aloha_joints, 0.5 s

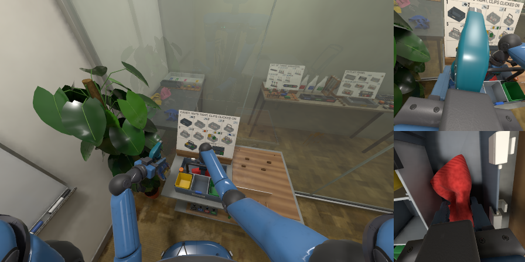R joints -18 29 59 3 -93 -59, 558 -46 102, -9 2 -100, 97 -22 -9, 45. L joints 14 -12 138 36 -74 -33, 490 190 357, 79 -38 -48, -43 -90 0, 38. Torso joints 757. Base. Camera 113 0 936, 71 0 -71, 0 -100 0
[0.245, -0.212, 2.407, 0.620, -1.298, -0.569, 0.40, -0.320, 0.505, 1.035, 0.047, -1.619, -1.026, 0.48, 0.757, 0.000, 0.000, 0.000]

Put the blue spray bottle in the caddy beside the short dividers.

[0.246, -0.212, 2.412, 0.623, -1.304, -0.569, 0.30, -0.329, 0.467, 1.393, -0.005, -1.845, -1.002, 0.48, 0.757, 0.000, 0.000, 0.000]
